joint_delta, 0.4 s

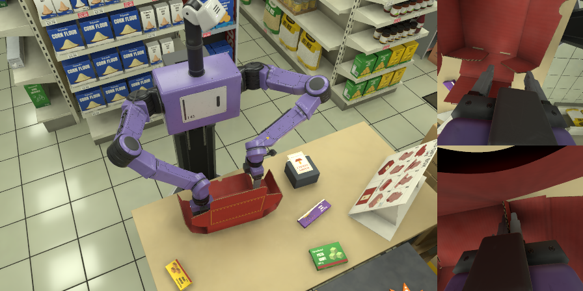R joints 107 25 40 113 -102 -54 117, 461 -126 833, 31 -2 -95, -7 -100 0, 7. L joints 107 41 55 125 -71 -76 9, 374 130 907, 0 1 -100, -100 6 0, 68. Torso joints 795. Base. Camera 1141 -296 2181, -60 21 -77, 35 94 -1

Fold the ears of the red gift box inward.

R489494500482510508480493 L476480508437508509457500 T499 B500500500
